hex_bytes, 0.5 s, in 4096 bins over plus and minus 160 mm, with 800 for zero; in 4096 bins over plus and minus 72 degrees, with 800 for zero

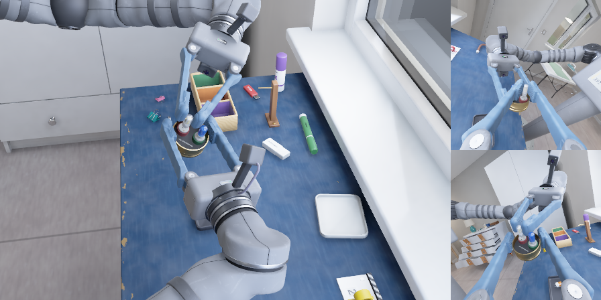R -57 506 615, -38 -8 92, 90 20 38, 55. L -52 474 614, -28 26 -93, -90 -41 16, 10. Camera 713, 0 67 75, 100 0 0

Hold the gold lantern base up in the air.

800800800800800800A2B7CA7F6800800800800FFF
